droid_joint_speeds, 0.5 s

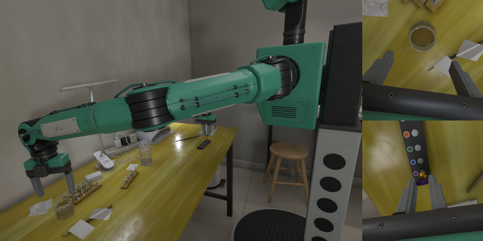R joints 62 27 -80 109 65 -95 -14, 483 -52 806, 0 -1 -100, 100 7 0, 19. L joints 83 63 -94 46 95 -81 -67, 607 734 862, -1 0 -100, -76 -65 1, 88. Torso joints 602. Base. Camera -62 921 1234, 57 -77 -29, -81 -58 -7

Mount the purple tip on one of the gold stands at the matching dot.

[-0.02, 0.00, -0.01, -0.02, -0.02, 0.02, -0.01, 1.00, 0.00, 0.00, 0.00, 0.00, 0.00, 0.00, 0.00, 0.20, 0.000, 0.000, 0.000, 0.000]
